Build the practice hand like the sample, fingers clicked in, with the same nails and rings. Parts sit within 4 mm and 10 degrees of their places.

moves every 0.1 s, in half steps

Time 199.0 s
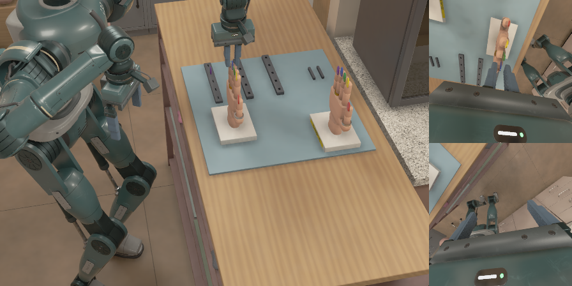C545 R449753523500600499468499405110e391731490 L512776606501600502402501480016e492727677

L500494500
L500488500
L500480502
L498476508
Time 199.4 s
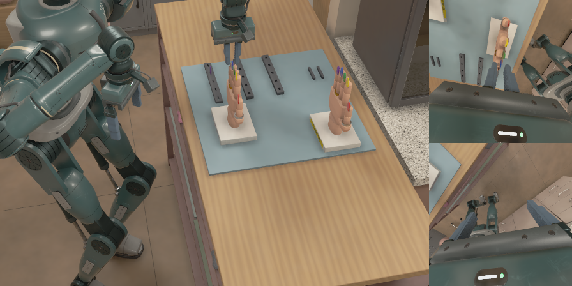C545 R449753523500600499468499405110e391731490 L512774606501600502402501480016e491726677

L492490529e494492527
L485510552500500500503e493498554
L481532572e490510578
L479546581
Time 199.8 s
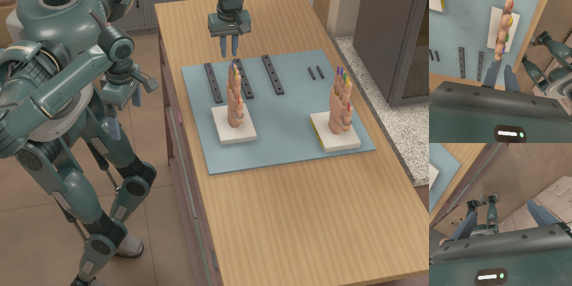C545 R449753523500600499468499405110e391731490 L509775616501600502402501480019e490726688

L476554585
L476558585500500500500
L476562585
L474564585498500502500
